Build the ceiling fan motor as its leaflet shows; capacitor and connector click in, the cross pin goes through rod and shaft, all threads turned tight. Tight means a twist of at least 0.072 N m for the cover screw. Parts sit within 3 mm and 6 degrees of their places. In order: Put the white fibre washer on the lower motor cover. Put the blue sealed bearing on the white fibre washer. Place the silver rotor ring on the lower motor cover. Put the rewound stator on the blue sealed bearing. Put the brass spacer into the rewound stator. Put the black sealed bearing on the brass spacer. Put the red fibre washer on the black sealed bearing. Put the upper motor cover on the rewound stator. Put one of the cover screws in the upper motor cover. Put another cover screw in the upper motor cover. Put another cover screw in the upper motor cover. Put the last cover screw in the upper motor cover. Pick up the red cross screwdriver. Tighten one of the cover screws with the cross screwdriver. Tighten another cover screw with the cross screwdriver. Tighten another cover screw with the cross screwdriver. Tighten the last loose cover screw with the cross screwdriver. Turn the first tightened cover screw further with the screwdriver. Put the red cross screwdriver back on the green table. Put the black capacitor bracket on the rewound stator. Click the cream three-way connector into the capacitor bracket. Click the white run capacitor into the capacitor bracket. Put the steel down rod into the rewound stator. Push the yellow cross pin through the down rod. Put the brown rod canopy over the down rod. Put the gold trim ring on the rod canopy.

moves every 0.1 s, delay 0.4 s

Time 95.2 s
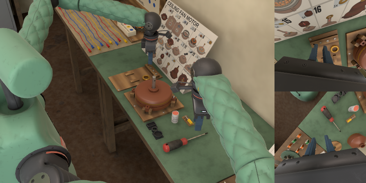C540 R549691436500600500506500600030e558642310 L515724574500600500494500400018e393652605

hold
hold
L500499498
L500498497
L500498498
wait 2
L499504499
L499510499
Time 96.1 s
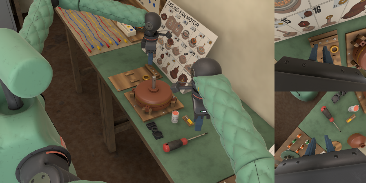C540 R549691436500600500506500600030e558642310 L515724573500600500494500400018e394652605

L499516499
L500518498
L499514498
L499507499
L499501499
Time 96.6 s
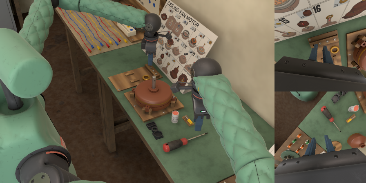C540 R549691436500600500506500600030e558642310 L515727573500600500494500400018e394654606

L500499499e508497499
L500498499501501500489
L500498499
L499499499500500500500
